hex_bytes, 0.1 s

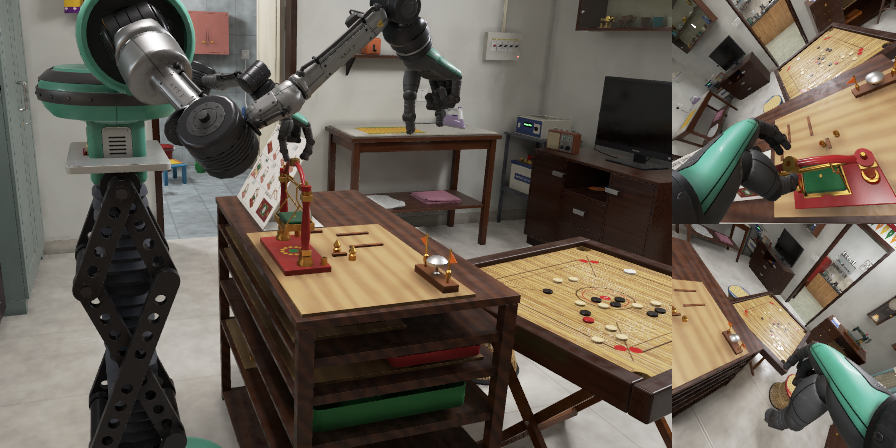R 160 133 1077, 5 100 5, 70 -8 71, 44, tips 15 6 124, 15 87 126, 6 44 74, -10 40 66, -22 39 60. L -93 284 1546, 2 100 0, -81 2 -59, 36, tips 15 -21 124, 24 -73 126, 7 -72 125, -10 -41 65, -21 -39 59. Base. Camera 563, 1 29 96, 100 -3 0

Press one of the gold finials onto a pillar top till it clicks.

80080080080080080088E8008008008008008008008008008008008008008008008067FE79F800800800A00800800800800800800800800800800800800800800800800800800
